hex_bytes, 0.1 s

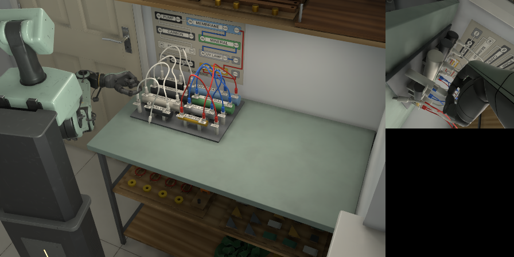R -297 1118 1584, 79 15 -60, 60 1 80, 0, tips 22 47 130, 25 64 130, 8 54 75, -13 51 67. Base. Camera 1249, -3 65 76, 100 4 0

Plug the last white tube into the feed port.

8087FE7FF7FE88D7FFFFF80781A7ED8087EC7ED800800800800800800800800800
